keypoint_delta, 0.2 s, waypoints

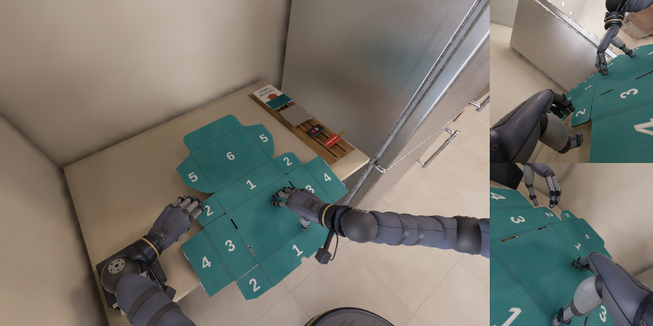R 120 657 314, -19 94 27, -74 -32 60, 96, tips 15 -13 123, 21 102 125, 4 107 126, -13 107 122, -28 104 102. L -150 616 286, 24 75 61, -58 62 -53, 44, tips 15 -18 124, 21 -76 125, 4 -77 125, -12 -77 122, -27 -79 109. Base. Camera 1474, -1 79 61, 100 2 0

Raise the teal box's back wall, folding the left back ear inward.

R499508503495498504507503495t503507502i500504499m501500500r500500500 L511509512493502497500498502t500500500i500500500m500500500r500500500l500499500 B500500500
